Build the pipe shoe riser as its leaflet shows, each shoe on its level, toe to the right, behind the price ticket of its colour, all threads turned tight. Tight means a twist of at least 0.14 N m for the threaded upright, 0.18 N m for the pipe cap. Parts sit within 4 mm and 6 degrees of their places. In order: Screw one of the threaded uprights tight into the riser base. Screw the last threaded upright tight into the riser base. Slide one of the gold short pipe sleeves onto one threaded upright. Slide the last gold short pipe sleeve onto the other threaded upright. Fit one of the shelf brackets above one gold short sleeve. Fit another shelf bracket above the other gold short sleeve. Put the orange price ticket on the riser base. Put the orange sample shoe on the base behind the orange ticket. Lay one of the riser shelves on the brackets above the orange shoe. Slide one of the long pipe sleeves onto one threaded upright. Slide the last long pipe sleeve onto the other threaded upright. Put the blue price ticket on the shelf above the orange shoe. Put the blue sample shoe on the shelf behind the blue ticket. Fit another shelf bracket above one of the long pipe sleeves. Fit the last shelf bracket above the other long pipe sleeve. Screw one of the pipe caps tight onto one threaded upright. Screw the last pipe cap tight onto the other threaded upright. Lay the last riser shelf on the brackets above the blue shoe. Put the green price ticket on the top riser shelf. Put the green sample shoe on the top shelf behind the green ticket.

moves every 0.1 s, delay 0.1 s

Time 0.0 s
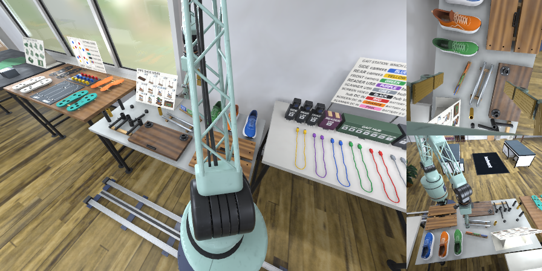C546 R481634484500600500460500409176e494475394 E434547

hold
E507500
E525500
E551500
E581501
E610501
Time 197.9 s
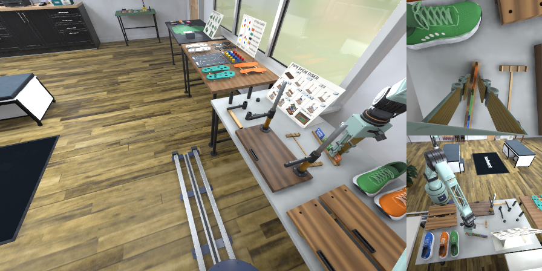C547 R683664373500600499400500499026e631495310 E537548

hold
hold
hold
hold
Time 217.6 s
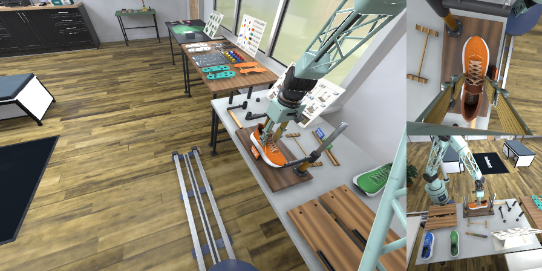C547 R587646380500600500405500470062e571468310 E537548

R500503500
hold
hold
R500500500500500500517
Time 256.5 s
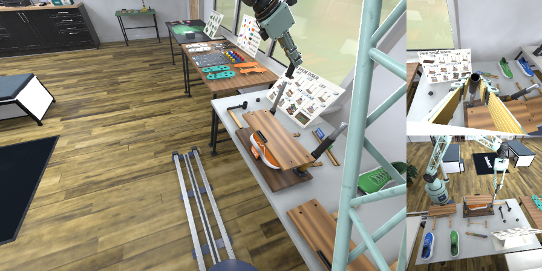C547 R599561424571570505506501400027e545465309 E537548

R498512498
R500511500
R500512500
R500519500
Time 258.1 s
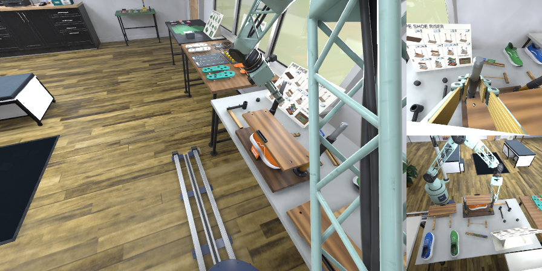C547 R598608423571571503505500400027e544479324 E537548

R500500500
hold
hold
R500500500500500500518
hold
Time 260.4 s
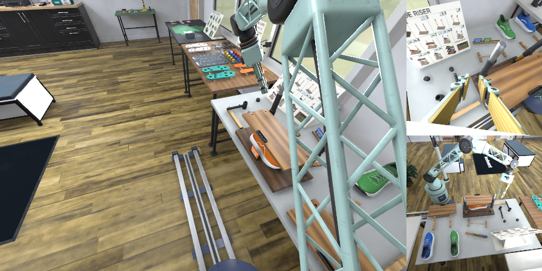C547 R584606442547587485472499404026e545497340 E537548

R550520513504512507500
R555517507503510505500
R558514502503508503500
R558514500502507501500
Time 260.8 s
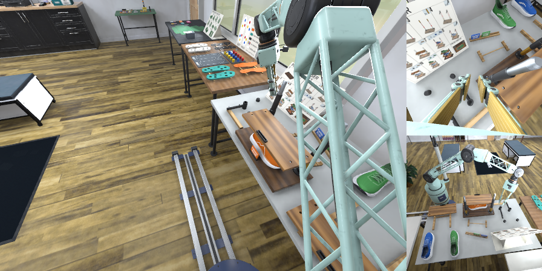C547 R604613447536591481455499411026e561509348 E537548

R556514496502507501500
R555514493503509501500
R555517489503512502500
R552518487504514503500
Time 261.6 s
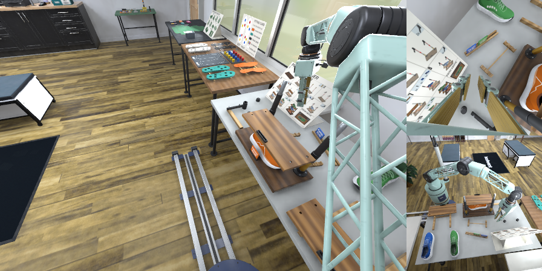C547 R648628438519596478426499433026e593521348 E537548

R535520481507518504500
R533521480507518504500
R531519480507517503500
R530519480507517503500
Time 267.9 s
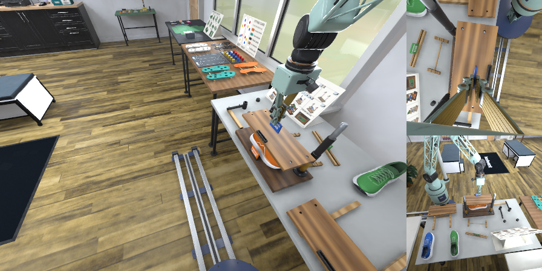C547 R579609378503600501405504469004e563451286 E537548

R475508491
R484506495
R490504497
R495502499
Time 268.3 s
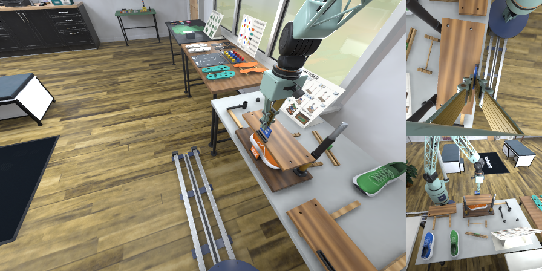C547 R569612374502600501405503469004e558450285 E537548

hold
hold
hold
hold
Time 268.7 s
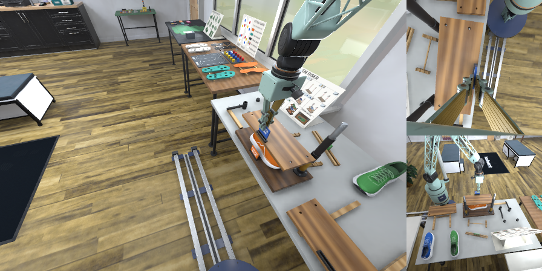C547 R568613374502600501405502469004e557450285 E537548

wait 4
R500501499501500501500
R501502499504500502500
R501503499507500503500
R501502498508500503500
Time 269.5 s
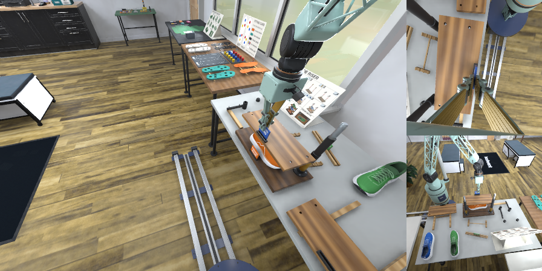C547 R569613374500600504405501469004e558450284 E537548

R501502498506500502500
R501503499
R500504500
R500504500
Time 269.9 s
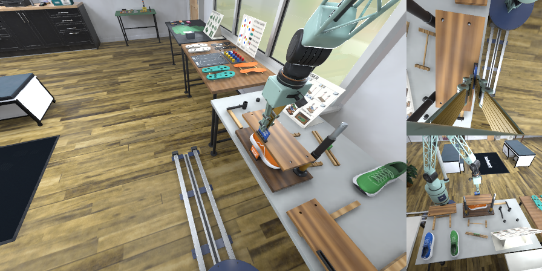C547 R569615373497599511405501469004e559448280 E537548

R500503499
R500503499499500500500
R500502499498500500500
R500503501496500499500
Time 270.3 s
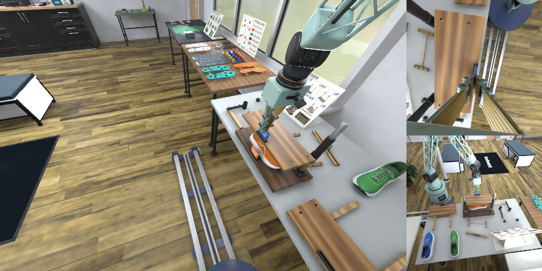C547 R569616373497600510405501469004e559448282 E537548

R499504502494500498500
R499505503493500497500
R499504502495501498500
R500504502
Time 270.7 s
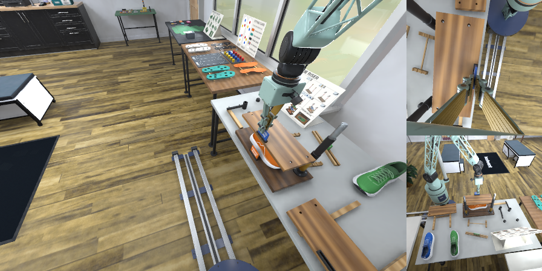C547 R569617374500600501405501470004e559451287 E537548

R500503501500500500500
R500503500
R500503500
hold
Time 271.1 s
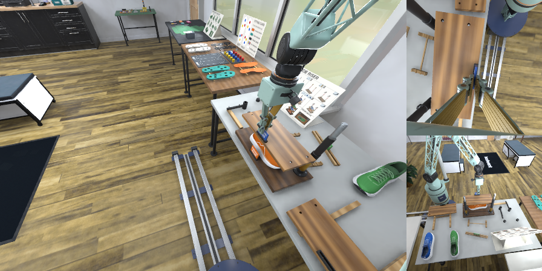C547 R569619374501600500405501470004e558452289 E537548

hold
R500500500
hold
hold
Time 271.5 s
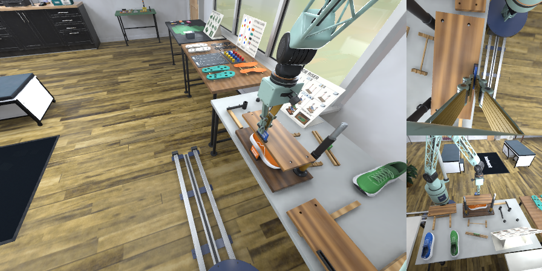C547 R569619374501600500405501470004e558452289 E537548

hold
R500500500500500500516
hold
hold
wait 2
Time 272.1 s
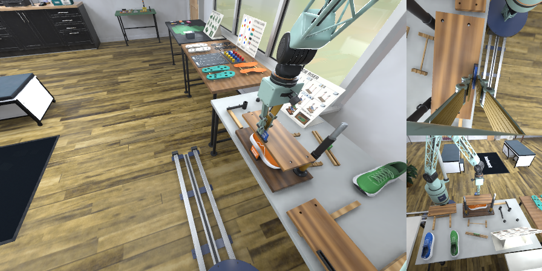C547 R569619374501600501405501470017e558452289 E537548

hold
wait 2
R500489500
R500477500
R502466499500501500500
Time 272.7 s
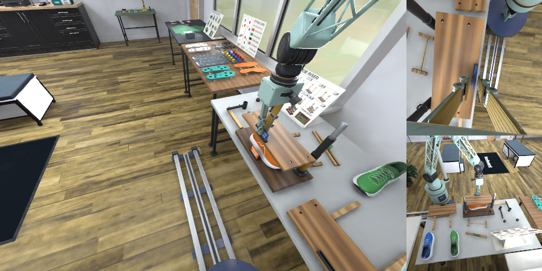C547 R569617374501600501405501470022e558452288 E537548

R508465500500503500500
R525479498499509500500
R543497496499515500500
R555510497499518501500
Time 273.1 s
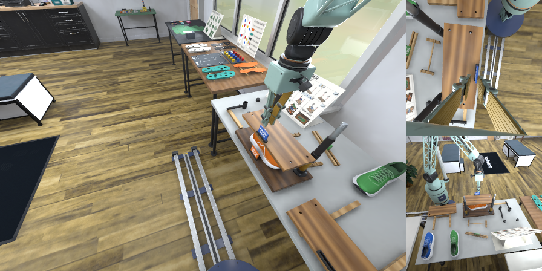C546 R573604374501600501403501475022e560448281 E537548

R556512495499519500540
R556512495499519499540
R555512494500520499540
R555512492500519499540
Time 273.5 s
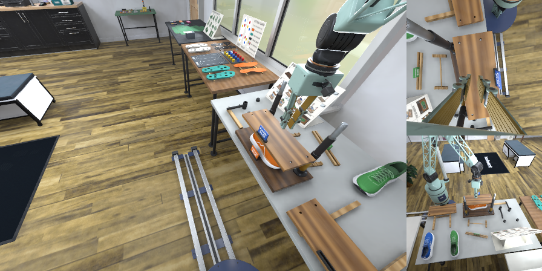C547 R596609372499600500400499502027e571451283 E537548

R555511490500519498540
R554510487500518498540
R553510482500518498540
R552509478499517498540
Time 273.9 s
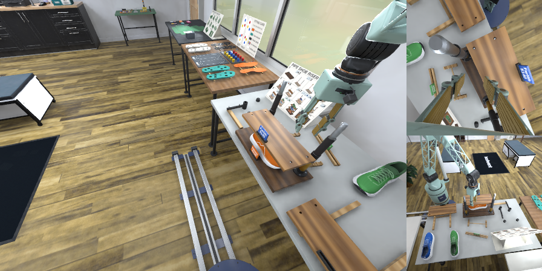C547 R618613368498600500404498529062e583454285 E537548

R551507475499517498540
R549506472499516498538
R548506470500515498500
R546505467500514497500
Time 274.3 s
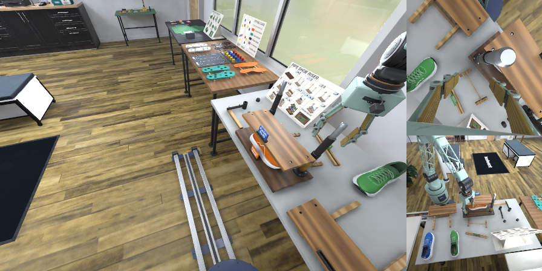C547 R639616358498600500415498552106e594455282 E537548

R545504464499514498500
R543503463499513498500
R542504462499513498500
R540503461499512498500
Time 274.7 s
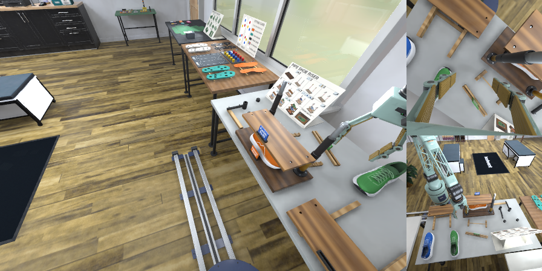C547 R658618344498600501427498568116e603455275 E537548

R540502460498512498500
R540503460498511499500
R539504460498510499500
R540507460499509499500
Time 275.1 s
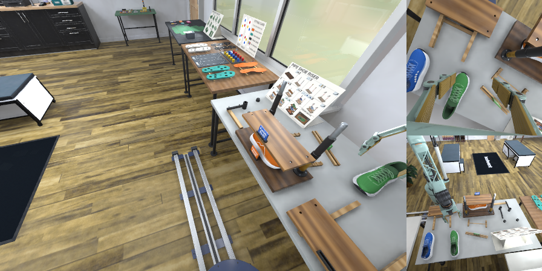C547 R675619328498600501439498580116e612455267 E537548

R540508460499509498500
R541509460498508498500
R540510462498507498500
R540512462498507498500
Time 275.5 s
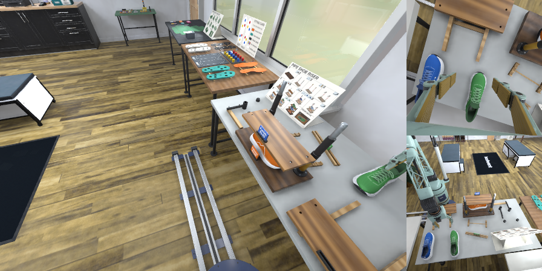C547 R692622311498600501450498587116e622458260 E537548

R539515462499506499500
R540516462499505499500
R540517463499504498500
R539518464499503498500
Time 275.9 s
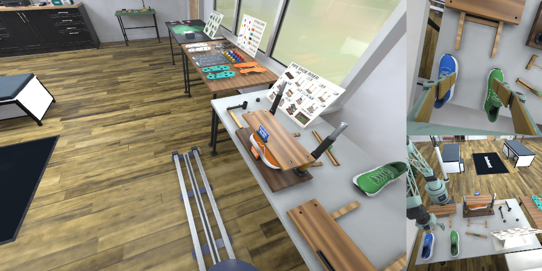C547 R709627296498600501458498591116e634463254 E537548

R539519464499502498500
R537521466499502498500
R534520470
R527516477
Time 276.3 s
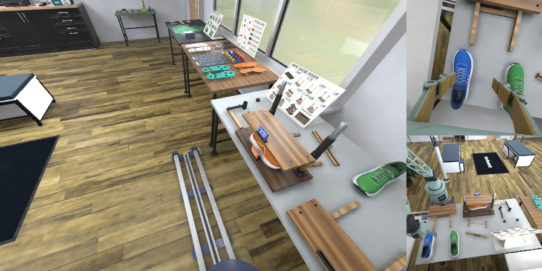C547 R725635281498600501462498592116e647470248 E537548

R520512483
R513508489
R509506493
R504503497499500499500
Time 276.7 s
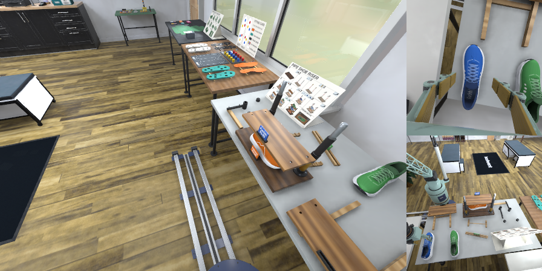C547 R734641273498600501462499593116e654475245 E537548

hold
hold
hold
hold
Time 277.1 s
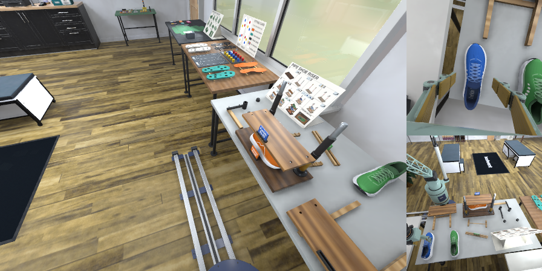C547 R735641272499600500462499593116e655475245 E537548

hold
hold
R500509500
R501518500499500499500
R501526500
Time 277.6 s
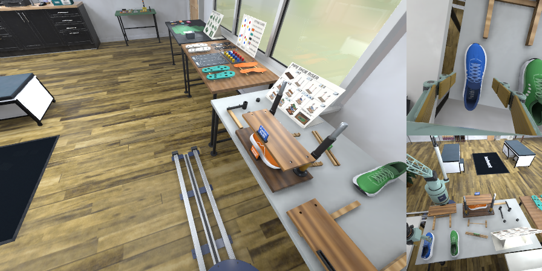C547 R735644272499600500462500593116e655476245 E537548

R500526501
R500527500
R501526500
R500523499
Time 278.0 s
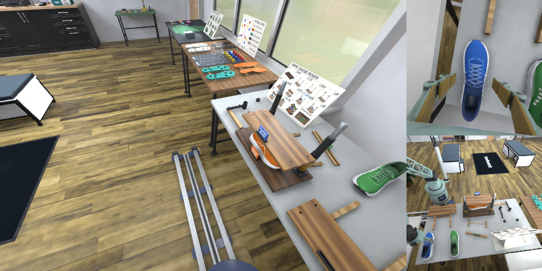C547 R735655272500600499462501593116e661481247 E537548

R500519499
R499513499
R500509500
R500504500
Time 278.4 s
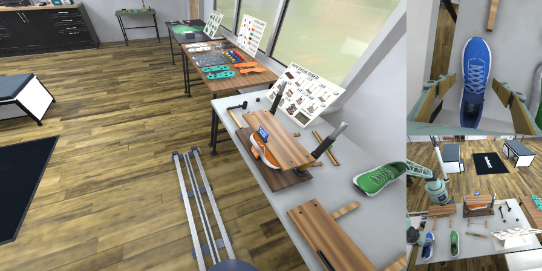C547 R735662272500600499462501593116e664486249 E537548

hold
R500500500500499500460
R500500500500499500460
R500500500500500500460
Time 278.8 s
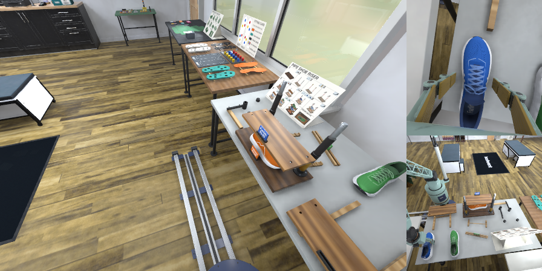C547 R735663272500600499461501592116e665486249 E537548

hold
R500500500500500500460
R500500500500500500460
R501500500500500500460
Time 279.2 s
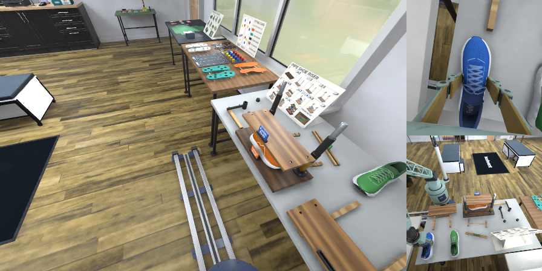C547 R735663272500600499462501592078e665486249 E537548

R501500500500500500490
R500500500500500500490
R500500500500500500490
hold
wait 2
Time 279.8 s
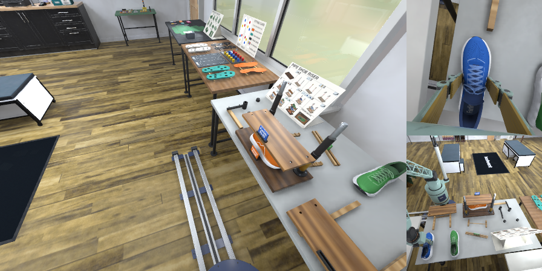C547 R735663272500600499462501592077e665486249 E537548

hold
R500489500
R499477501
R494466502500498500500
R487466504500494500500
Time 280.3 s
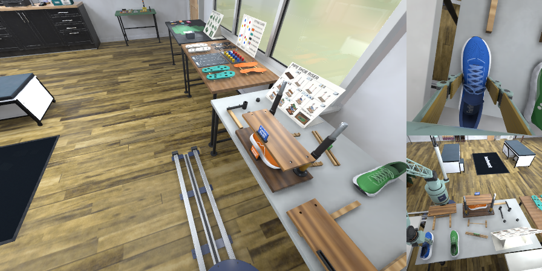C547 R735657272500600499461501592077e663484248 E537548

R474471507500488500500
R463477510500484500500
R456482512499482501500
R455482513499481502500
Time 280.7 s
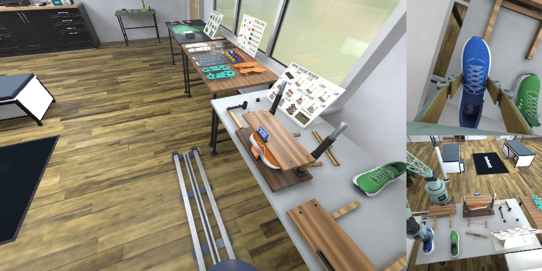C547 R723646276502600500445501583077e651473248 E537548

R456483512499481502500
R456482512500481502500
R456482512500481502500
R456483512500481503500
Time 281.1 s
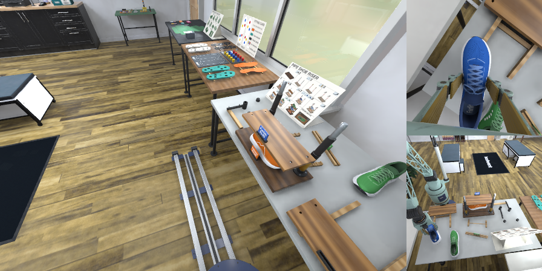C547 R704638281503600499424503565077e637463250 E537548

R455483512500481503500
R456483512500481503500
R456483513500481502500
R457483513500481502500
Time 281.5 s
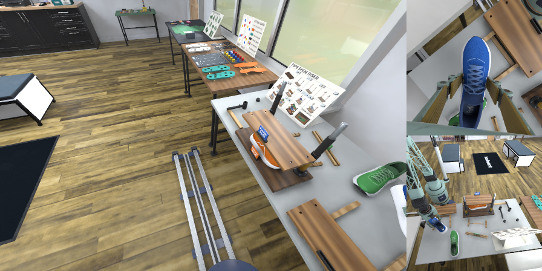C547 R686631285502600499409502541077e623454250 E537548

R456482512500481502500
R455482512500481502500
R455482512500481502500
R454481512500481502500
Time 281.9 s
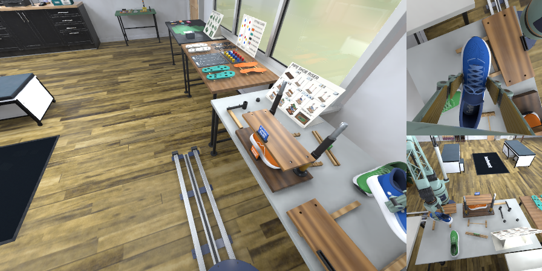C547 R667624290503600499401503513077e607447249 E537548

R453480511500481503500
R451479510500481503500
R450477509500482503500
R449476507500484503500
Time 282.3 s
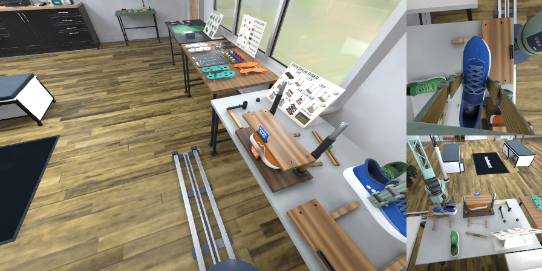C547 R647616295503600499401503485077e591441246 E537548

R450474503501486503500
R451473500501489503500
R454471499
R456473503
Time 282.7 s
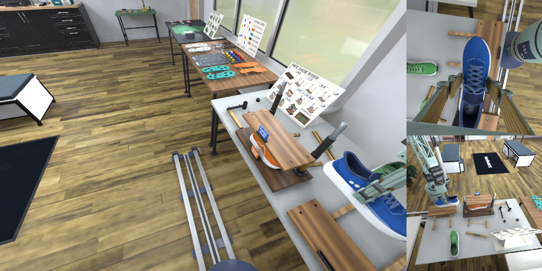C547 R626605296504600500406503467077e573435236 E537548

R461481519500502503500
R468492538
R474501550499501503500
R478504553
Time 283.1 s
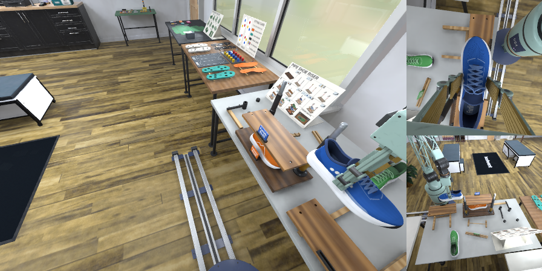C547 R611598305504600499405503469077e563433230 E537548

R480506554
R482507554503501502500
R483509555
R484509555
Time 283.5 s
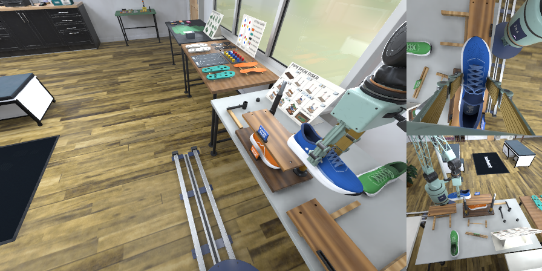C547 R602601327503600497405502469077e566436247 E537548

R485509555
R485509555
R485510556
R485510555
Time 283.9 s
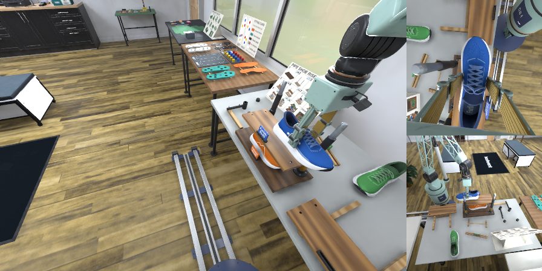C547 R596605350502600497405501470077e567442265 E537548

R485509552
R486508548
R489506539
R492505529
